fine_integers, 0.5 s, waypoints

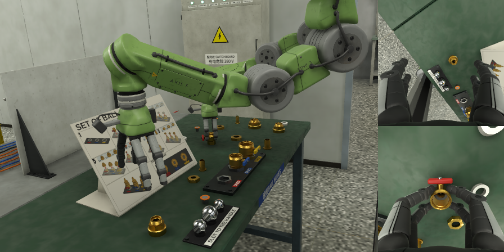R 586 -294 40, 0 0 -100, 47 -88 0, 21, tips 19 -18 146, 18 18 145, -18 19 146, -18 -20 146. L 414 432 215, 0 0 -100, 86 -51 0, 126, tips 18 74 147, 18 -74 147, -18 -74 147, -18 74 147. Base. Camera -46 1013 532, 47 -83 -29, -88 -47 -8
58603,-29417,4013,30458,7548,-40,2069,1875,-1843,14574,1842,1826,14537,-1842,1946,14580,-1842,-1978,14593,41405,43243,21470,27267,15587,4,12610,1842,7400,14657,1842,-7407,14654,-1842,-7407,14654,-1842,7408,14653,0,0,0

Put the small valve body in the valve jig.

57415,-24232,8909,31378,278,-49,565,1877,-987,14221,1842,427,14038,-1842,398,13980,-1842,-274,13944,41398,43250,21469,27267,15586,-6,12610,1842,7401,14657,1842,-7408,14653,-1842,-7408,14653,-1842,7409,14653,15,0,-1
